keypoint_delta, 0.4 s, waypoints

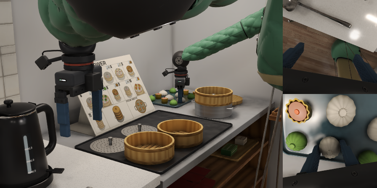R 195 510 1890, 1 100 1, 20 -1 98, 44. L -134 264 795, 0 100 0, 45 0 89, 110. Base. Camera 529, 0 25 97, 100 1 0

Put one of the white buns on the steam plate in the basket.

R508456486500500504498501495 L500500500499500501499500501 B500501500
